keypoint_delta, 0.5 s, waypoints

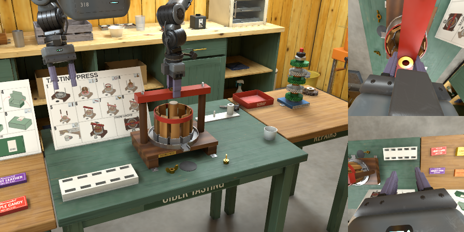R -350 392 1074, 18 94 -30, -85 -1 -53, 47. L 3 487 1257, 0 100 0, -40 0 92, 44. Base. Camera 1518, 0 42 91, 100 -1 0

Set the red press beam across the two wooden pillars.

R500500500 L500509500494501515506501487 B500500500
